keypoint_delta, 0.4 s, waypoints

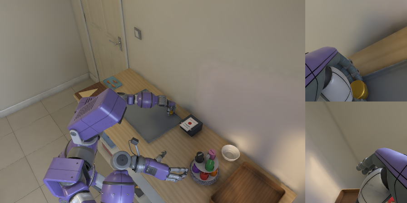R 71 808 487, 66 49 57, 67 -4 -74, 96, tips 15 -12 123, 21 106 124, 4 106 125, -13 107 122. L 117 1297 1223, -1 100 0, -62 0 -78, 32, tips 15 -20 124, 24 -67 125, 6 -68 126, -10 -41 66. Base. Camera 1324, -1 69 72, 100 2 0

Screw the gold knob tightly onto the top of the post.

R500500500 L500492499511500514490499487t501487498i499503499m500506498r500500496 B500500500
